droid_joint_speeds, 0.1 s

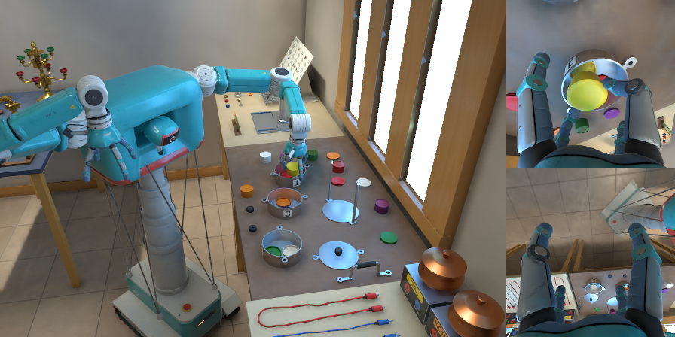R joints 91 86 -50 123 123 -107 -24, 315 -302 1162, 0 0 -100, 0 100 0, 126, tips 0 -73 123, 72 0 123, 0 72 123, -72 0 123. L joints 55 71 -61 102 -95 93 -75, 406 391 867, -20 10 -97, -45 -89 0, 49, tips 0 31 123, 75 0 122, 0 -31 123, -81 0 120. Torso joints 438. Base. Camera 1259 -746 1761, -58 61 -54, 74 67 -3

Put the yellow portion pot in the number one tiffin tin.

[0.00, 0.00, 0.00, 0.00, 0.00, 0.00, 0.00, 0.00, 0.000, 0.000, 0.000, 0.000, 0.000, 0.000, 0.000, 0.000, 0.000, 0.000, 0.000, 0.000, -0.13, -0.11, -0.07, -0.12, -0.13, -0.16, -0.03, 0.73, 0.000, 0.000, 0.000, 0.000, 0.000, 0.000, 0.000, 0.000, 0.000, 0.000, 0.000, 0.000, 0.000, 0.000, 0.000, 0.00]
